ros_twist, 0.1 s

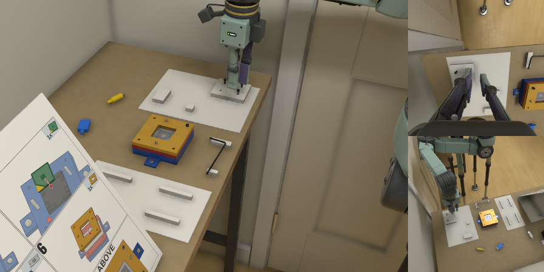R 499 -361 65, 0 0 -100, 32 95 0, 17. Base. Camera 494 461 594, 6 -76 -64, -99 -10 3

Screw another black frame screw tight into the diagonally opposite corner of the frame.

twist: {linear: {x: -0.029, y: -0.046, z: -0.035}, angular: {x: 0.00, y: 0.01, z: 0.67}}
gripper: {position: 0.017}
cmd_vel: {linear: {x: 0.000, y: 0.000}, angular: {z: 0.00}}
